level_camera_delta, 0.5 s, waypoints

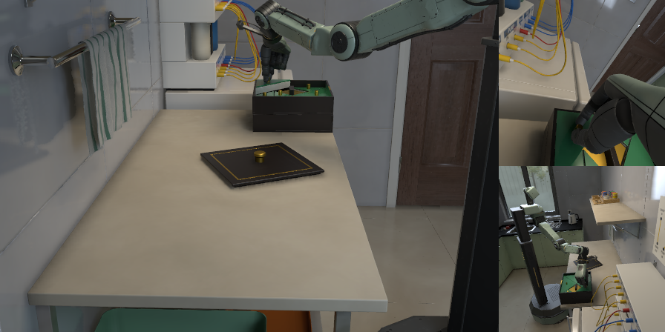R 64 395 1965, -15 98 11, 46 -3 89, 1, tips 19 42 148, 22 69 150, 8 54 76, -13 52 67. Base. Camera 1332, 0 34 94, 100 0 0

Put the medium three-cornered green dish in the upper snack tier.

R500505500500500500499t501508498i501493497m500499500r500500500 B500500500
